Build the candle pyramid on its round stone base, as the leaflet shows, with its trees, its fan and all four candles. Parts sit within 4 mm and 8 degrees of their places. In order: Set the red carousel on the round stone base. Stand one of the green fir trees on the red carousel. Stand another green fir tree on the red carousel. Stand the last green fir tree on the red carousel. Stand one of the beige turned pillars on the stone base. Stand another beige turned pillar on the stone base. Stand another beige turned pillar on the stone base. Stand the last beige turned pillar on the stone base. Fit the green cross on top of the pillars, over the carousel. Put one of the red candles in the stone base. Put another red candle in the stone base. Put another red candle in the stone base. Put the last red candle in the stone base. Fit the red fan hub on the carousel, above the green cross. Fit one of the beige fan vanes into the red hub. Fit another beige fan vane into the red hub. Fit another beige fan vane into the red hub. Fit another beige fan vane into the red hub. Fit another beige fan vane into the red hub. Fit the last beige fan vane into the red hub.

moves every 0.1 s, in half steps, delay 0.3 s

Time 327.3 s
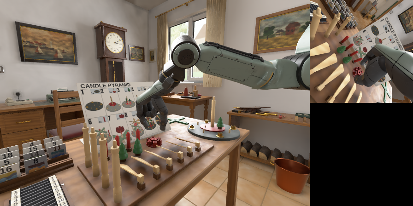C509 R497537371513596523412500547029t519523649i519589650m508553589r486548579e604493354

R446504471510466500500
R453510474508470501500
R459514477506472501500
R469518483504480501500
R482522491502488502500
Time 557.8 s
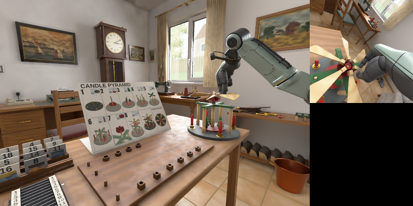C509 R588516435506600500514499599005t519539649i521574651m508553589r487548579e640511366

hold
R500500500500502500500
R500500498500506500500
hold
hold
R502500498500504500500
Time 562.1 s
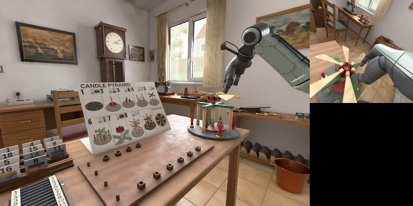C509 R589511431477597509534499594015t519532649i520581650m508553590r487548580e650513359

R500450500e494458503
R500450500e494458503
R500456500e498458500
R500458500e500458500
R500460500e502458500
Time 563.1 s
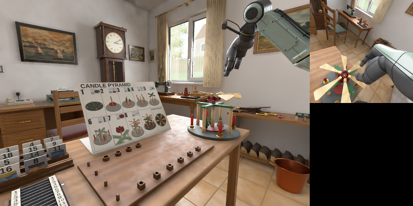C509 R589489431477597509534499594015t519532649i520581650m508553590r487548580e649493360

hold
hold
hold
hold
hold
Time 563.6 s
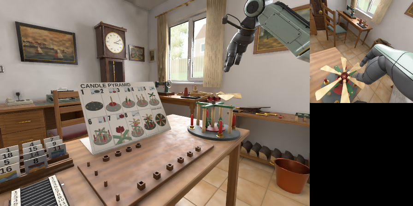C509 R589485431477597509534499594015t519532649i520581650m508553590r487548580e650487359

hold
hold
hold
hold
hold
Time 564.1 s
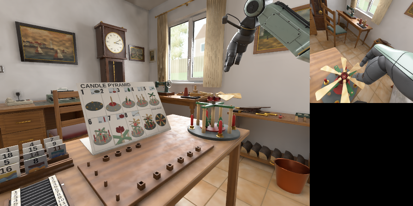C509 R589485431477597509534499594015t519532649i520581650m508553590r487548580e650487359

hold
hold
hold
hold
hold
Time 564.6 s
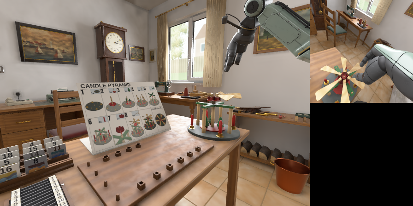C509 R589485431477597509534499594015t519532649i520581650m508553590r487548580e650487359

done
